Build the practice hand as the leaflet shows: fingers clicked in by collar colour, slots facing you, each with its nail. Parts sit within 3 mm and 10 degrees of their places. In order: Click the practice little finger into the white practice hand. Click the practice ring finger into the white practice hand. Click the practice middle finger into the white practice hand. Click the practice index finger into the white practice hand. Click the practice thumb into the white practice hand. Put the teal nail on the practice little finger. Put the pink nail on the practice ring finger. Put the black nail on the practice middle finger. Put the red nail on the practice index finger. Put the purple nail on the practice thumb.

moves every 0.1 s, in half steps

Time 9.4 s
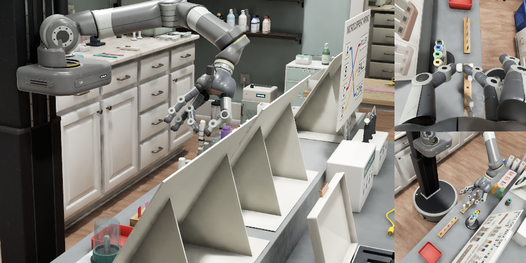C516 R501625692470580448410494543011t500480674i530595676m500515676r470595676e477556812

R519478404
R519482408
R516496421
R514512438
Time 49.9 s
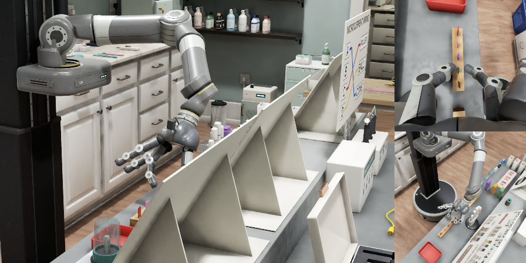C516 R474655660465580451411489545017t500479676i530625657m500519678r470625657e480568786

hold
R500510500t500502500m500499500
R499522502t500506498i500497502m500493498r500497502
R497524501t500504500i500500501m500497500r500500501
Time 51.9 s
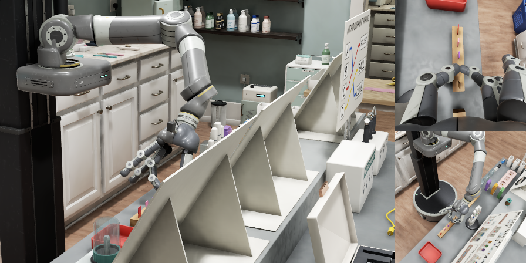C516 R474655660465580451411489545000t500488674i530600675m500507675r470600675e480568786

R504436500
R511420502
R521410504
R532408505499500497500
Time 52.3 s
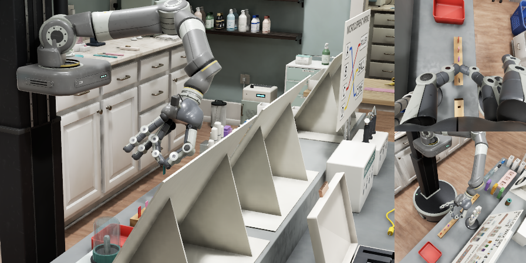C516 R478637661466580451411489545000t500488674i530600675m500507675r470600675e479559788

R544410506499500494500
R554416507498500492500
R565424509496500491500
R570432512495500492500
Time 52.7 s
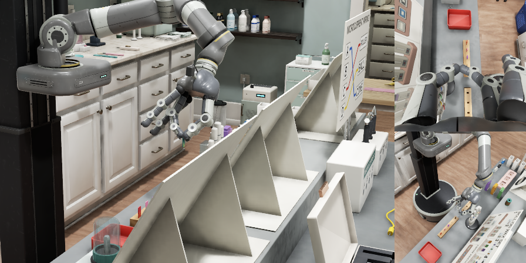C516 R491619663471581449411496545000t500488674i530600675m500507675r470600675e478550790

R572440513495500492500
R564460511498500492500
R551482508499500494500
R529508502498500496500
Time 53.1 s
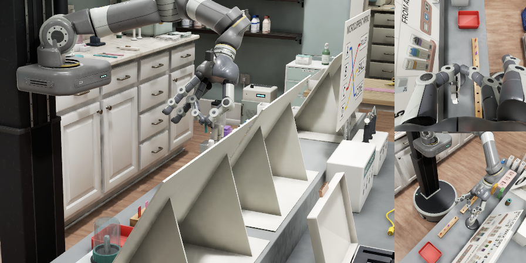C516 R504611665475581448411501545000t500488674i530600675m500507675r470600675e477549790

R512524500
R500518500
hold
hold
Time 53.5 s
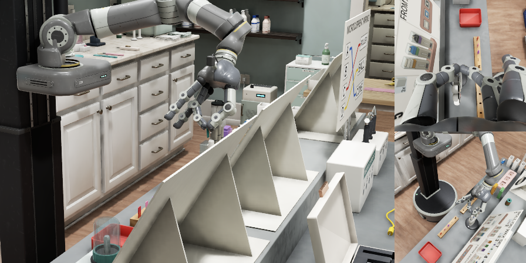C516 R504614665475581447411502545000t500488674i530600675m500507675r470600675e478551790

hold
R502508501
R502516501
R503518499
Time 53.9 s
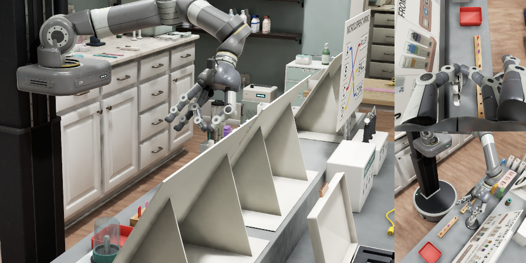C516 R505617665475581447411502545000t500488674i530600675m500507675r470600675e478552790

R504514498
R504510498
R503510499
R503508499
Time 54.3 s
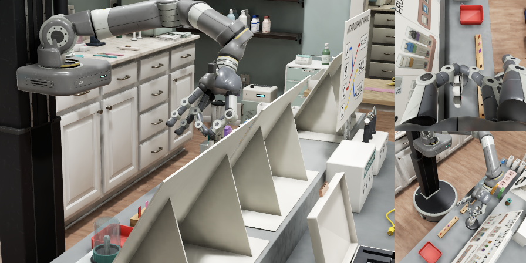C516 R505619665475581447411502545000t500488674i530600675m500507675r470600675e478554790

R503506499
R503504499499500497500
R503504499
R502502501499500497500
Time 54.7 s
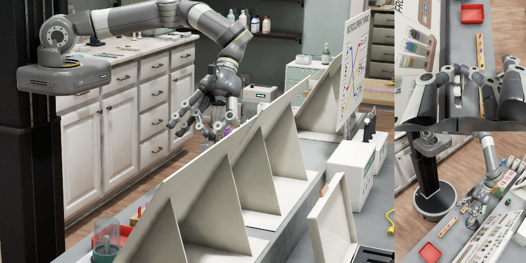C516 R506620665476581447411503545000t500488674i530600675m500507675r470600675e478554790

R500504500498500496500
R500506500
R500506500
hold
